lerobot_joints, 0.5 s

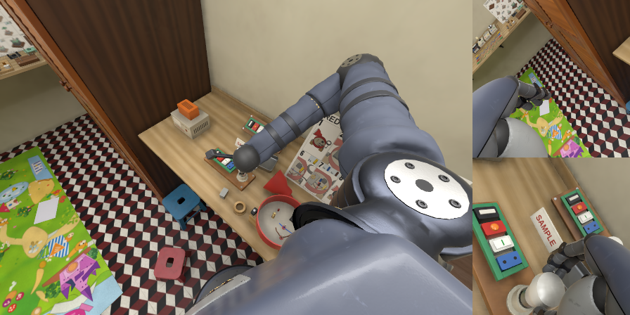R joints 85 56 -128 126 -151 83 -45, 415 -298 103, 1 0 -100, 71 -70 0, 38, tips 14 20 124, 24 74 125, 6 74 125, -10 43 56, -22 42 51. L joints 113 51 -75 117 84 -98 65, 473 186 514, 0 0 -100, -100 0 0, 96, tips 15 12 123, 21 -106 124, 4 -106 125, -13 -107 122, -28 -104 102. Torso joints 794. Base. Head -36 54. Camera 110 -43 696, 48 -35 -81, -59 -81 0
{"right_j1.pos": 84.7, "right_j2.pos": 56.3, "right_j3.pos": -127.8, "right_j4.pos": 126.4, "right_j5.pos": -151.3, "right_j6.pos": 83.2, "right_j7.pos": -45.2, "right_grip.pos": 40, "right_thumb_x.pos": 14.5, "right_thumb_y.pos": 20.5, "right_thumb_z.pos": 124.1, "right_index_x.pos": 23.6, "right_index_y.pos": 73.7, "right_index_z.pos": 125.4, "right_middle_x.pos": 5.7, "right_middle_y.pos": 73.6, "right_middle_z.pos": 124.9, "right_ring_x.pos": -9.9, "right_ring_y.pos": 43.4, "right_ring_z.pos": 55.7, "right_little_x.pos": -21.8, "right_little_y.pos": 41.6, "right_little_z.pos": 51.1, "left_j1.pos": 113.2, "left_j2.pos": 51.0, "left_j3.pos": -74.7, "left_j4.pos": 117.1, "left_j5.pos": 84.3, "left_j6.pos": -97.9, "left_j7.pos": 64.6, "left_grip.pos": 100, "left_thumb_x.pos": 15.1, "left_thumb_y.pos": 12.0, "left_thumb_z.pos": 123.1, "left_index_x.pos": 21.1, "left_index_y.pos": -105.7, "left_index_z.pos": 124.2, "left_middle_x.pos": 4.0, "left_middle_y.pos": -106.2, "left_middle_z.pos": 125.3, "left_ring_x.pos": -12.5, "left_ring_y.pos": -106.9, "left_ring_z.pos": 121.5, "left_little_x.pos": -28.1, "left_little_y.pos": -104.4, "left_little_z.pos": 102.2, "t1.pos": 794.1, "forward.pos": 0.0, "left.pos": 0.0, "turn_left.pos": 0.0, "pan.pos": -36.2, "tilt.pos": 53.6}

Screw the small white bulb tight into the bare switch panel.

{"right_j1.pos": 81.6, "right_j2.pos": 54.7, "right_j3.pos": -126.0, "right_j4.pos": 124.2, "right_j5.pos": -150.5, "right_j6.pos": 84.7, "right_j7.pos": -42.0, "right_grip.pos": 24, "right_thumb_x.pos": 15.3, "right_thumb_y.pos": 35.4, "right_thumb_z.pos": 121.1, "right_index_x.pos": 22.9, "right_index_y.pos": 66.1, "right_index_z.pos": 124.2, "right_middle_x.pos": 5.6, "right_middle_y.pos": 67.5, "right_middle_z.pos": 123.2, "right_ring_x.pos": -10.0, "right_ring_y.pos": 42.9, "right_ring_z.pos": 55.8, "right_little_x.pos": -21.2, "right_little_y.pos": 41.2, "right_little_z.pos": 51.5, "left_j1.pos": 113.1, "left_j2.pos": 51.0, "left_j3.pos": -74.8, "left_j4.pos": 117.1, "left_j5.pos": 84.2, "left_j6.pos": -97.9, "left_j7.pos": 64.6, "left_grip.pos": 100, "left_thumb_x.pos": 15.1, "left_thumb_y.pos": 12.0, "left_thumb_z.pos": 123.1, "left_index_x.pos": 21.1, "left_index_y.pos": -105.7, "left_index_z.pos": 124.2, "left_middle_x.pos": 4.0, "left_middle_y.pos": -106.2, "left_middle_z.pos": 125.3, "left_ring_x.pos": -12.5, "left_ring_y.pos": -106.9, "left_ring_z.pos": 121.5, "left_little_x.pos": -28.1, "left_little_y.pos": -104.4, "left_little_z.pos": 102.2, "t1.pos": 794.7, "forward.pos": 0.1, "left.pos": 0.0, "turn_left.pos": 0.0, "pan.pos": -36.2, "tilt.pos": 53.6}
